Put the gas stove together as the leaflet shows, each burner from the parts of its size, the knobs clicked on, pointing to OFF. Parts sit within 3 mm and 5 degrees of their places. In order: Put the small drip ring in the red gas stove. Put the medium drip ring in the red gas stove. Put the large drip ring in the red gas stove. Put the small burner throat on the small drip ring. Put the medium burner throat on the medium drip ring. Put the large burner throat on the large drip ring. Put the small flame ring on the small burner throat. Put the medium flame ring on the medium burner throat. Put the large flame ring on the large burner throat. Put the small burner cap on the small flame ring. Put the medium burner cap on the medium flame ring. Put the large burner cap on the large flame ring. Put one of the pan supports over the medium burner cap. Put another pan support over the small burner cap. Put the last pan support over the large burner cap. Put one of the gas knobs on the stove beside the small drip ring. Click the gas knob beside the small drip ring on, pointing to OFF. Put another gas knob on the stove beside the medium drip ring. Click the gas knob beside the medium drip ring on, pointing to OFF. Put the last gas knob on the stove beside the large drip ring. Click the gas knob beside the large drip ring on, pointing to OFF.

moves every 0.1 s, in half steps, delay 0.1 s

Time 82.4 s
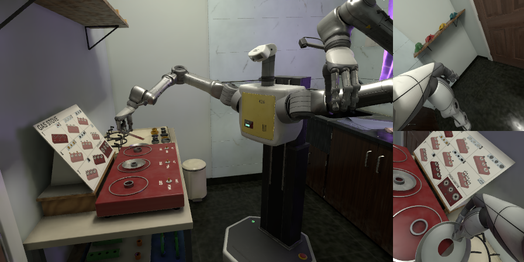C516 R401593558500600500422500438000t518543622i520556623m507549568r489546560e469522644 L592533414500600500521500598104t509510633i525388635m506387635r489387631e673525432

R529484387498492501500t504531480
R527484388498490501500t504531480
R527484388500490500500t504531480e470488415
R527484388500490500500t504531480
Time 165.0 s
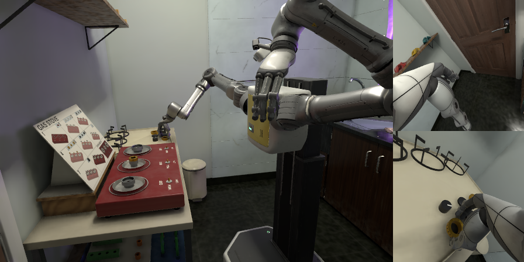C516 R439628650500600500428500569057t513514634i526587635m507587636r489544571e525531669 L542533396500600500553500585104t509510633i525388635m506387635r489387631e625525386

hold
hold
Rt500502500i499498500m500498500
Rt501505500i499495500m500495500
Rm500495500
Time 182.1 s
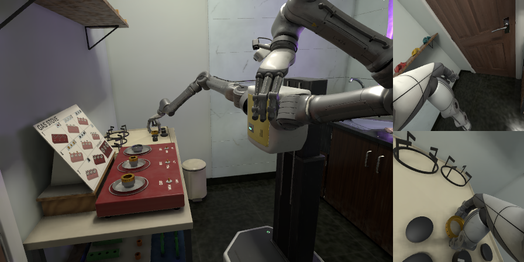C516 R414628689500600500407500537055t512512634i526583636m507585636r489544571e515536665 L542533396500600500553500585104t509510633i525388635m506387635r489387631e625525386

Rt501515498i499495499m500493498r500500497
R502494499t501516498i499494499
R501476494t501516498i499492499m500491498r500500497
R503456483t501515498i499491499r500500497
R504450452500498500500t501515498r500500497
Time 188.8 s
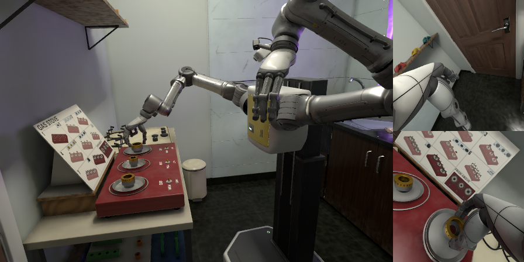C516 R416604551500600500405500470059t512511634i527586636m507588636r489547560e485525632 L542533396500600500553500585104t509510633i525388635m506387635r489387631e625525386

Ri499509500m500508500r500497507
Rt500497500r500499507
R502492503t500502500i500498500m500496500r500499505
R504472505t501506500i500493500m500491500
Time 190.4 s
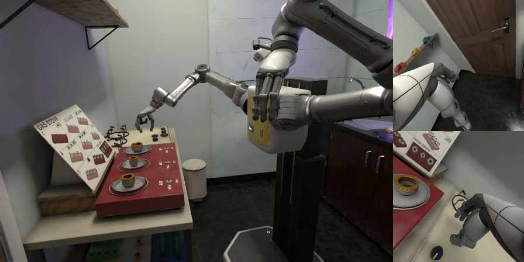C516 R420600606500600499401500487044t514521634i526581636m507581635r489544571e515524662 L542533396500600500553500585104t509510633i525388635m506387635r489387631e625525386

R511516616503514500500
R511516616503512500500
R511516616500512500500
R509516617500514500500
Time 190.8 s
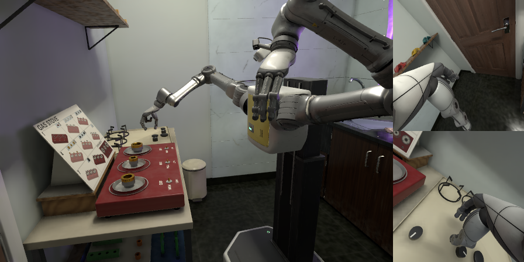C516 R421604630500600500400500496044t514521634i526581636m507581635r489544571e525527668 L542533396500600500553500585104t509510633i525388635m506387635r489387631e625525386

R509514617500514500500
R511514616502514499500
R510514614503512500500
R510514614501512502500
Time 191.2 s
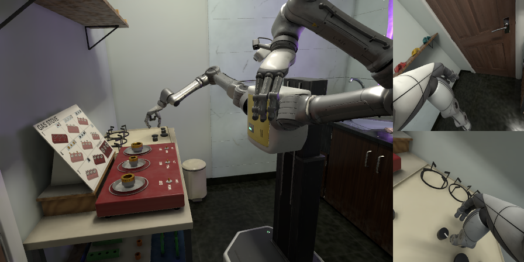C516 R423607654501600500400501506044t514521634i526581636m507581635r489544571e531528671 L542533396500600500553500585104t509510633i525388635m506387635r489387631e625525386

R511514616501514502500
R511516616500514500500
R511516616500514500500e493500498
R508516616503514500500e484500495
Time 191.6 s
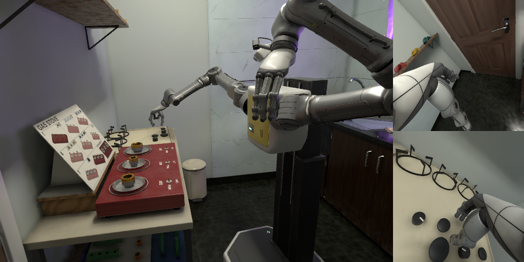C516 R425611678500600499401500515044t514521634i526581636m507581635r489544571e532529672 L542533396500600500553500585104t509510633i525388635m506387635r489387631e625525386

R509516613503512500500e477504492
R509520607503510500500
R508518596501508502500
R508516581501506502500
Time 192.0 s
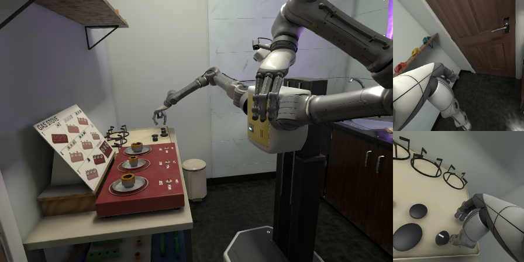C516 R427616703500600500403500523044t514521634i526581636m507581635r489544571e527530670 L542533396500600500553500585104t509510633i525388635m506387635r489387631e625525386

R506516565502504499500
R504516546502502499500
R504514529
R502512513
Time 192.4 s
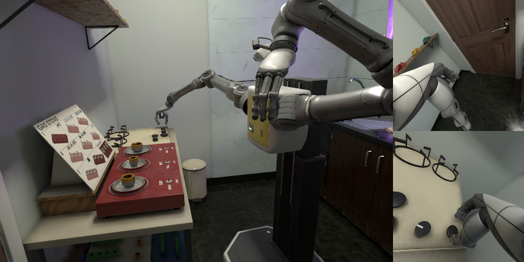C516 R427619713500600500403500525044t514521634i526581636m507581635r489544571e522534669 L542533397500600500553500585104t509510633i525388635m506387635r489387631e625525386

R502506503
hold
hold
hold
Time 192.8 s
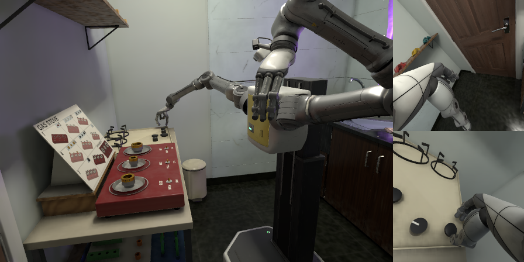C516 R427621714500600500403500525044t514521634i526581636m507581635r489544571e521535669 L542533396500600500553500585104t509510633i525388635m506387635r489387631e625525386

hold
hold
R503496498
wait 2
R502508499
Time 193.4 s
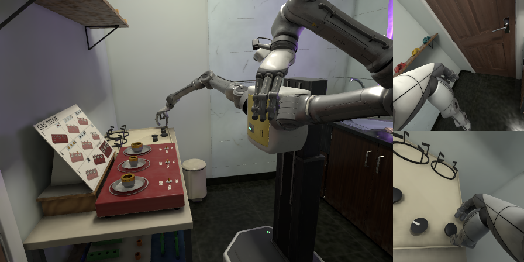C516 R428621714500600500403500525044t514521634i526581636m507581635r489544571e522535669 L542533396500600500553500585104t509510633i525388635m506387635r489387631e625525386

R500518497
R500528497
R502528499
R502524499
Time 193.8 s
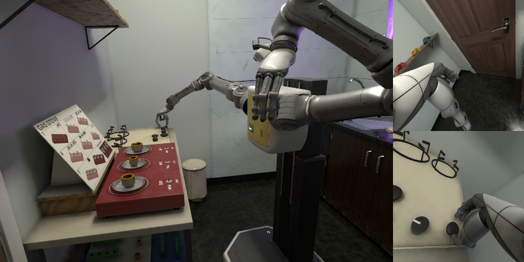C516 R427625713500600500403500525044t514521634i526581636m507581635r489544571e520537668 L542533396500600500553500585104t509510633i525388635m506387635r489387631e625525386

R502516499
R502508499
hold
hold
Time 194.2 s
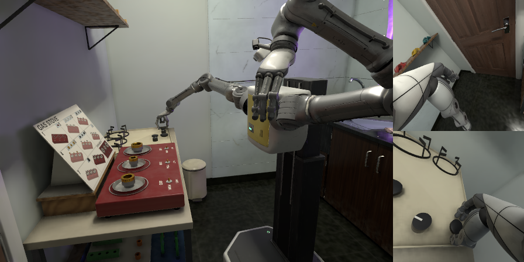C516 R427629713500600500403500525044t514521634i526581636m507581635r489544571e519539668 L542533397500600500553500585104t509510633i525388635m506387635r489387631e625525386

hold
Rt501504500i500495500m500496500
Rt501506500i500494500m500495500
Ri500494500m500495500
Rt501505500i500493500m500495500
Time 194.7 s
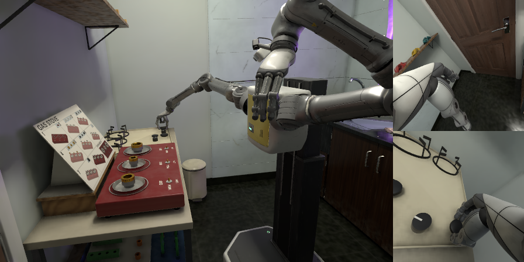C516 R427629713500600500403500525035t514525634i526576636m507577635r489544571e519539668 L542533396500600500553500585104t509510633i525388635m506387635r489387631e625525386

Rt500500499i500493500m500495500
Rt500502499i500498499m500499499
Rt501509498i499497499m500498499r500500498
Rt502516497i499496498m500497498r500500497
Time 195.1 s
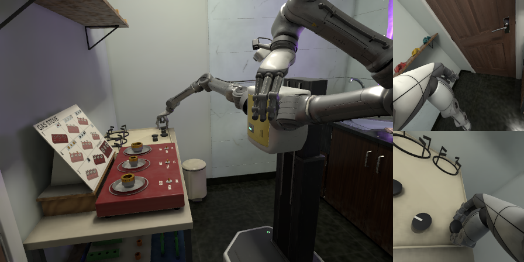C516 R427629713500600500403500525033t514525634i526573636m507575635r489544571e519539668 L542533397500600500553500585104t509510633i525388635m506387635r489387631e625525386

R503486498t502517496i499494498m499494498r500500497
R504464495t501515497i499492498r500500497
R501446474t501514497m500493498r500500497e521462502
R502442442500498500500t501513497m500493498r500500497
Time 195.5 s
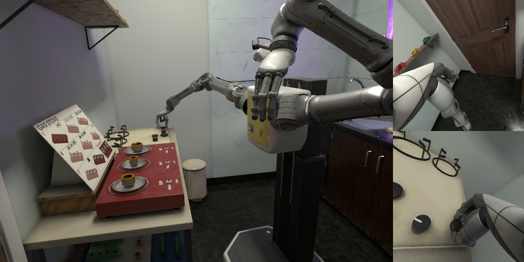C516 R427623712500600500403500525031t515527634i526574635m506575635r489544567e521535669 L542533397500600500553500585104t509510633i525388635m506387635r489387631e625525386

R500448408500494500500t501514497r500500497
R501458390500492500500t501514497r500501497
R499466384500488500500t501514497r500501497
R498472382498486501500t501514497r500501497
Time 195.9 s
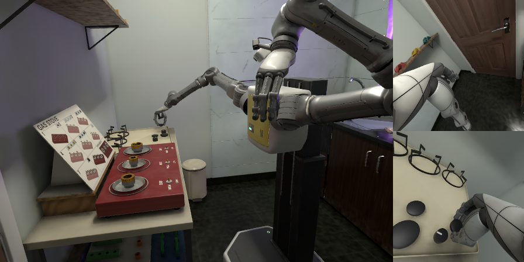C516 R427615691500600501402500520031t515527634i526573636m507575635r489545563e531529671 L542533396500600500553500585104t509510633i525388635m506387635r489387631e625525386

R498476382498484501500t501514497
R499478381498484501500t501514497r500501498
R499478381499484498500t501514497
R499480381499484498500t501514497r499501499
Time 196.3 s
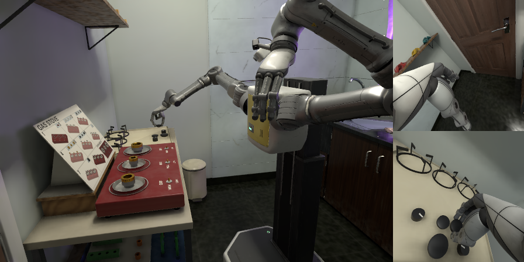C516 R426610667500600501400500509031t515527634i526573635m507575635r489546561e534528672 L542533396500600500553500585104t509510633i525388635m506387635r489387631e625525386

R498480380499484498500t500514497
R498480380498486501500t500514497
R498480382498486501500t500514497
R499480384498484501500t500514497
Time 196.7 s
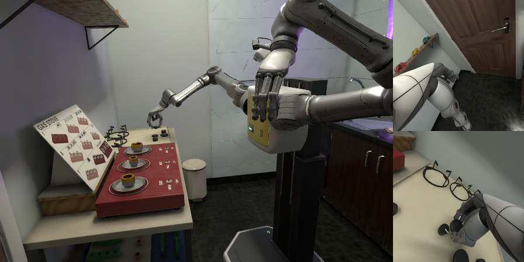C516 R425606640500600501400500497031t515527634i526573635m507575635r488546560e531527671 L542533396500600500553500585104t509510633i525388635m506387635r489387631e625525386

R498480382499484498500t500514497
R499480381499484498500t500514497
R499480381500484500500t500514497e451488474
R498480382498484501500t500514496e447488469
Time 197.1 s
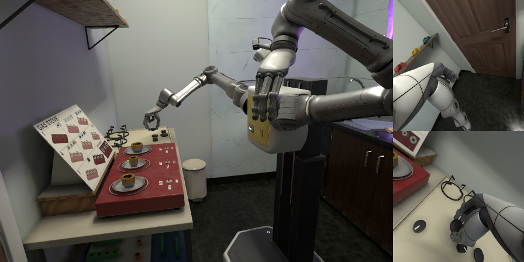C516 R425603619500600501401500487031t515527634i526573635m507575635r488546560e523526667 L542533396500600500553500585104t509510633i525388635m506387635r489387631e625525386

R498480382498484501500t500514496e445488466
R501482383499484498500t500514497e446486463
R499480384500484500500t500514497
R498480382500486500500t500514497
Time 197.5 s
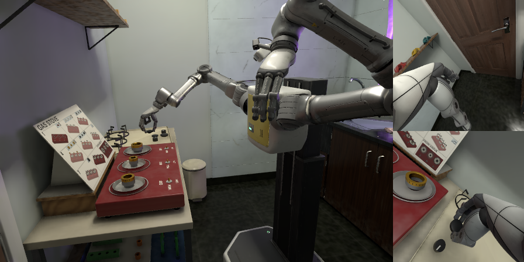C516 R424599595500600501403500476031t515527634i526573635m507575635r488546560e511523659 L542533396500600500553500585104t509510633i525388635m506387635r489387631e625525386

R498480382500486500500t500514497
R499480384497484500500t500514497e440486442
R499478384498484501500t500514497e442484438
R499480384498484501500t500514497e441486434
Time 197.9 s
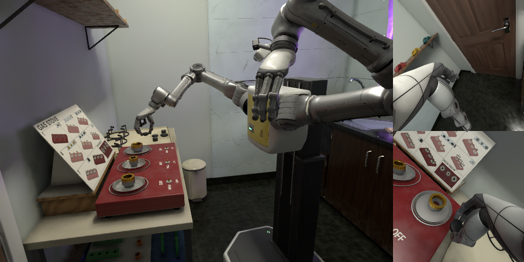C516 R423596570500600500406500466031t515527634i526573635m507575635r488546560e499520648 L542533396500600500553500585104t509510633i525388635m506387635r489387631e625525386

R501480383498484501500t500514497e442488428
R501480383500484500500t500514497
R499480384500486500500t500514497
R498482382498486501500t500514497
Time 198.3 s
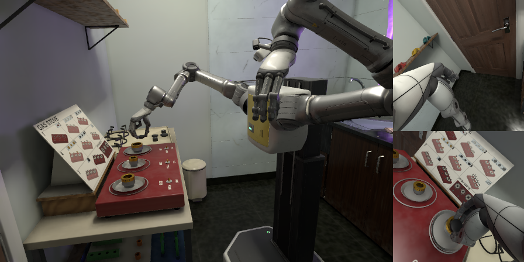C516 R423592543500600501411501455031t515527634i526573635m507575635r488546560e488518633 L542533396500600500553500585104t509510633i525388635m506387635r489387631e625525386

R499486384498486501500t500514497e455492412
R499490384498484501500t499514497e458492406
R499494387498486501500t499514496
R499500394498490501500t499514496
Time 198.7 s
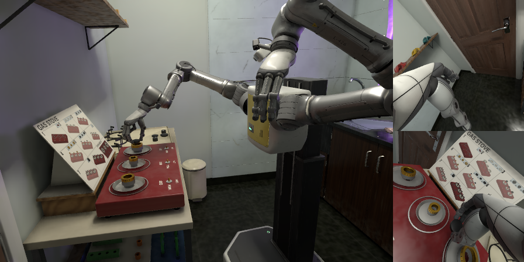C516 R422591522500600500415501447031t515527634i526573635m507575635r488546560e480516614 L542533396500600500553500585104t509510633i525388635m506387635r489387631e625525386

R500510408498494501500t499514496
R499520428498496501500t499514497
R500526453t499514497e482518449
R499530476t499514497
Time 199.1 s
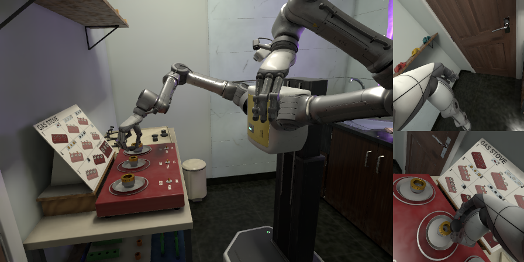C516 R422595505500600500417501444031t515527634i526573635m507575635r488546560e475520601 L542533396500600500553500585104t509510633i525388635m506387635r489387631e625525386

R501524492t499514497
R503514500t499514497
R502504503t499514497
Rt499514497
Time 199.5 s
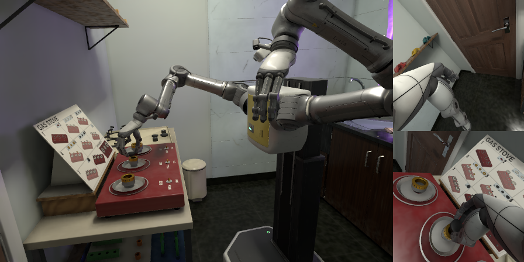C516 R422598504500600500417500444031t515527634i526573635m507575635r488546560e473522599 L542533396500600500553500585104t509510633i525388635m506387635r489387631e625525386

R501498502t499514497
Rt499514497
Rt499514496
Rt499514496
Rt499514496
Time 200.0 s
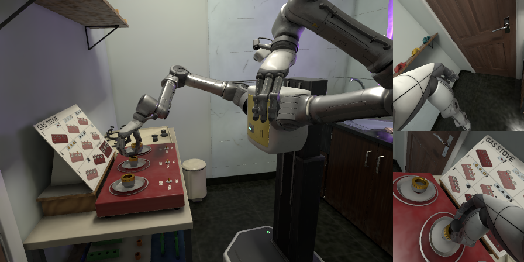C516 R421598504500600500417500444031t515527634i526573635m507575635r488546560e473522599 L542533396500600500553500585104t509510633i525388635m506387635r489387631e625525386

R502498506t499514497
Rt499514497
R502498506t499514497
Rt499514497
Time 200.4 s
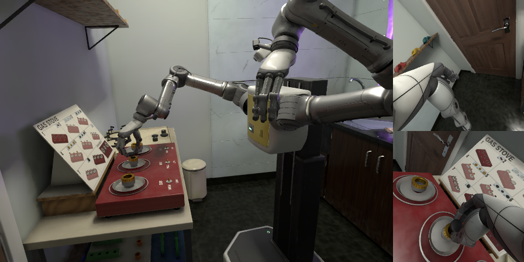C516 R421598504500600500417500444031t515527634i526573635m507575635r488546560e473522600 L542533396500600500553500585104t509510633i525388635m506387635r489387631e625525386

Rt498514497
Rt498514497
R507500500505500504500t498514497
R513500501510500507500t498514497
R514500499514500509500t498514496
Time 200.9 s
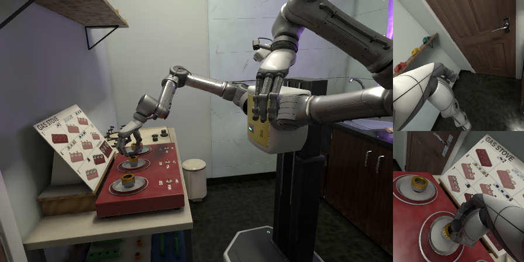C516 R422599504498600503417500444031t515527634i526573635m507575635r488546560e473522598 L542533396500600500553500585104t509510633i525388635m506387635r489387631e625525386

R508502501516500511500t498514496
R504506499518500511500t498514496
R503508498518500511500t498514497
R505504496512500509500t498514497
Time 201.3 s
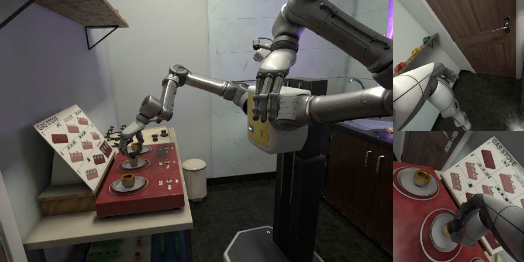C516 R423600504490598515417500444031t515527634i526573635m507575635r488546560e473520593 L542533396500600500553500585104t509510633i525388635m506387635r489387631e625525386

R506502495t498514497
R503500500495500496500t498514497
R500502507484500489500t498514497
R497502512477500485500t498514497
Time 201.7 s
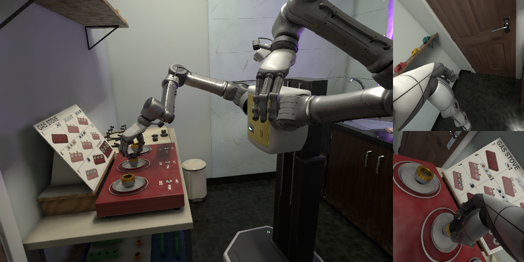C516 R424601504490598515417500444031t515527634i526573635m507575635r488546560e473521594 L542533396500600500553500585104t509510633i525388635m506387635r489387631e625525386

R495504514473500483500t498514497e499520543
R496502511481500487500t498514496
Rt498514496
Rt498514496
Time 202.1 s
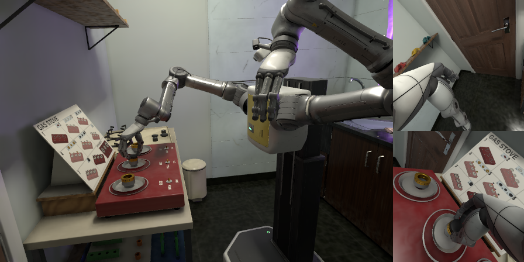C516 R423602505500600500417500444031t515527634i526573635m507575635r488546560e473524600 L542533396500600500553500585104t509510633i525388635m506387635r489387631e625525386

Rt498514497
Rt498514497
Rt498514497
Rt498509498i499496499m500496499
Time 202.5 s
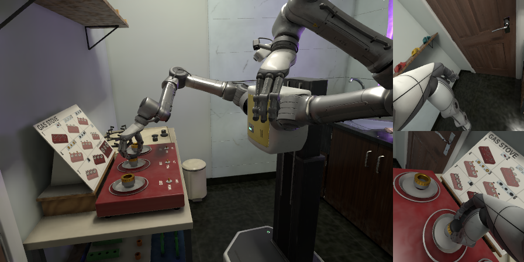C516 R423602505500600500417500444031t515527634i526573635m507575635r488546560e473524600 L542533396500600500553500585104t509510633i525388635m506387635r489387631e625525386

Rt500501500i500499500m500499500
R501496502t500499500i500501500m500501500
hold
R501496502t500500499i500501500m500501500
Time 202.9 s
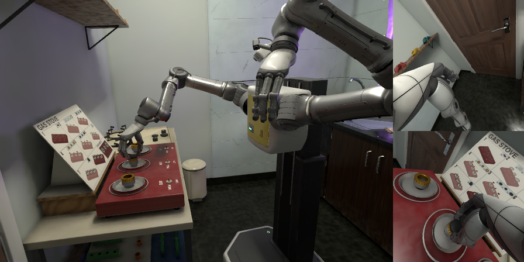C516 R423602505500600500417500444034t514525634i526574636m507576635r488546560e473524600 L542533396500600500553500585104t509510633i525388635m506387635r489387631e625525386

R502496503t500499500i500501500m500501500
Rt499496500i500504500m500504500
Rt499493500i500509500m500508500r500498504
Rt499492500i500510500m500509500r501497507
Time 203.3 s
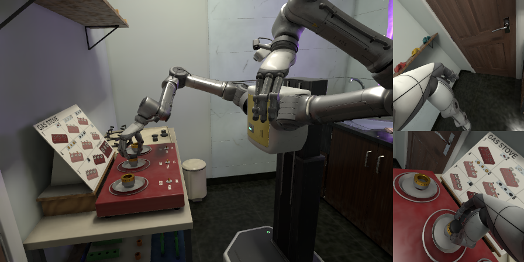C516 R423601505500600500417500444039t514522634i526577636m507579635r488546560e473524600 L542533396500600500553500585104t509510633i525388635m506387635r489387631e625525386

Rm500506500r501498508
Rr501499506
Rr500500504
R501488502r500500503
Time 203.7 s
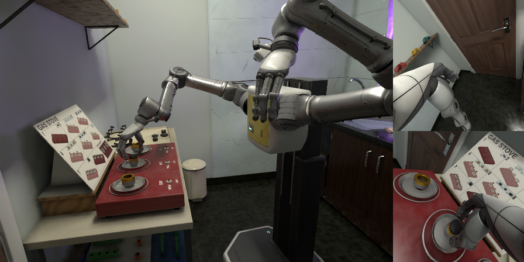C516 R423601505500600500417500444054t513516634i526585636m507586635r490543569e473524600 L542533396500600500553500585104t509510633i525388635m506387635r489387631e625525386

R501468502
R502452516
R502448546500504500500
R501456579500508500500
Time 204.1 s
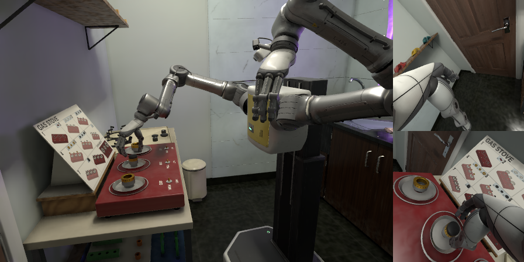C516 R423595506500600500417500444054t513515634i526586636m507586635r489543571e475519604 L542533396500600500553500585104t509510633i525388635m506387635r489387631e625525386

R500476602500514500500e529480573
R499492613500518500500e531490579
R498502616500522500500e532500581
R498510616499524498500e531508576
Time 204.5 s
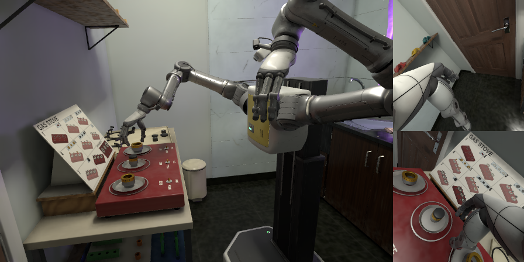C516 R422591527500600500411500454054t513515634i526586636m507586635r489543571e482517620 L542533396500600500553500585104t509510633i525388635m506387635r489387631e625525386

R498512616502526499500e533510572
R498514616502526499500e535508568
R500516614502524499500e537510564
R500516614500524500500e541510562
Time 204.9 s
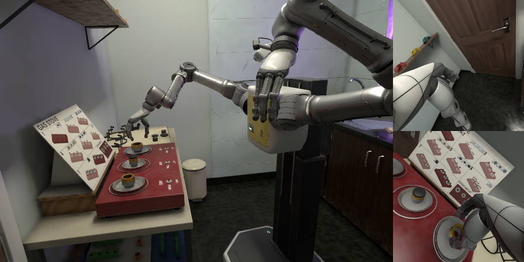C516 R422594550500600500405500470054t513515634i526586636m507586635r489543571e490519636 L542533396500600500553500585104t509510633i525388635m506387635r489387631e625525386

R498518616500526500500e541514559
R497518614500526500500e540514555
R499518613502524499500e541514552
R499516613502524499500e543510548
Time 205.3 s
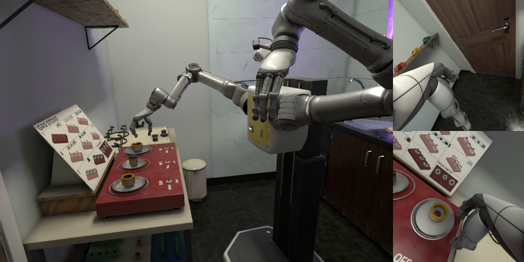C516 R421597573500600500401500488054t513515634i526586636m507586635r489543571e499521648 L542533396500600500553500585104t509510633i525388635m506387635r489387631e625525386

R500516614500526500500e542512544
R499516613501526502500e544510542
R499518613501524502500
R499518613502524499500
